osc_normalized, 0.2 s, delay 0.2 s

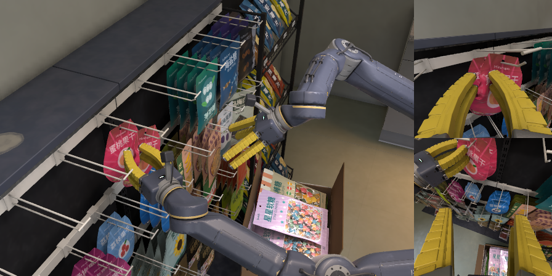R 729 67 1364, 79 6 -62, 0 -100 -9, 110. L 963 153 1385, 72 -68 9, -68 -73 -4, 23. Camera 637 995 2135, 13 -77 -62, -99 -16 -1

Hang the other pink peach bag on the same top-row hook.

[0.000, 0.000, 0.000, 0.000, 0.000, 0.000, -1.00, -0.009, 0.023, -0.019, 0.000, 0.000, 0.000, 0.36]
